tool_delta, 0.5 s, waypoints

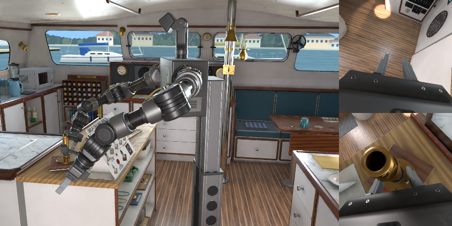R -585 626 1667, -28 80 -53, -88 1 47, 57. L -379 516 1009, -64 77 -1, -1 0 100, 37. Camera 707, 0 23 97, 100 -1 0

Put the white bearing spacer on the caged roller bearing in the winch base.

R480514442495496509500 L500500500500500500500
